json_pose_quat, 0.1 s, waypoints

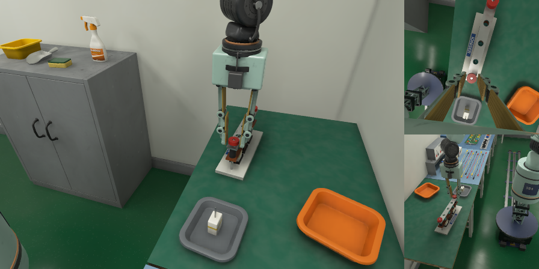R 478 -574 138, 0 0 -100, 1 -100 0, 39. Base. Camera -114 -667 543, 79 25 -56, 30 -95 0
{"arm": {"position": [0.478, -0.574, 0.138], "rotation": [0.000, -1.000, -0.007, 0.001], "gripper": 0.039}, "base": [0.000, 0.000, 0.000]}

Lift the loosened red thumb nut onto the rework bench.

{"arm": {"position": [0.479, -0.573, 0.137], "rotation": [0.001, -0.972, 0.236, 0.001], "gripper": 0.040}}
